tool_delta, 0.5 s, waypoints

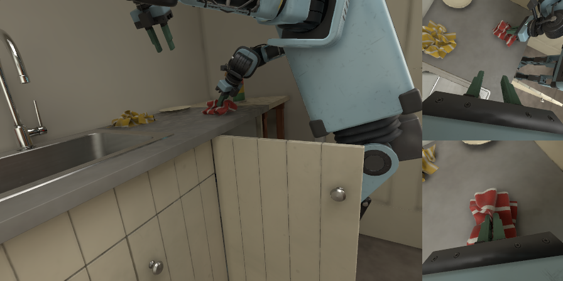R 29 110 1009, -47 75 47, 71 0 71, 5. L -137 -121 772, 17 88 44, 93 1 -38, 38. Base. Camera 1064, -3 26 96, 99 12 0

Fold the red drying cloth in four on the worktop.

R528502460500500500495 L500500500500499500500 B499500500
